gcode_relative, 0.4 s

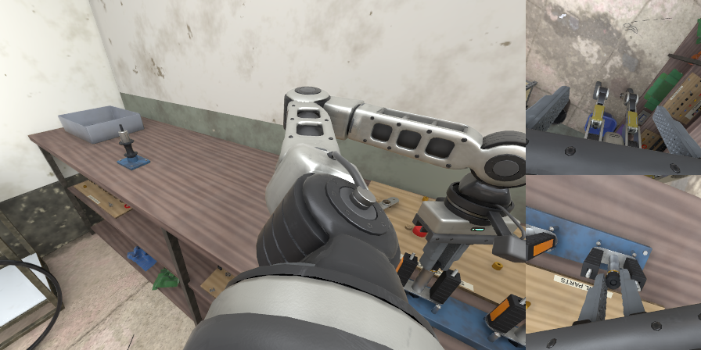R -171 -404 125, 0 0 -100, 97 23 0, 18. L 452 109 357, 0 0 -100, 0 -100 0, 110. Base. Head -74 32. Camera 64 -86 457, 23 -82 -52, -96 -27 0

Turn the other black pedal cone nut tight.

T1 G91 G1 X0.0 Y-0.5 Z-0.1 A-0.1 B0.0 C-45.3 S11.0
